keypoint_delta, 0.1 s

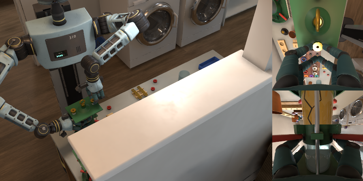R -280 1188 989, 81 21 55, -56 0 83, 68, tips 19 -42 131, 19 43 131, -19 38 131, -19 -38 131. L -216 1100 1032, 0 100 0, -56 0 83, 18, tips 18 17 130, 19 -17 130, -19 -6 127, -19 6 127. Base. Camera 1343, -1 71 70, 100 2 0

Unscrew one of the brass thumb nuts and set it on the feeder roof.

R500500500491499513508499488t500533493i502451483m502453482r502546484 L491500507497499476499499524t500485494i500522490m500509496r500491496 B500500500
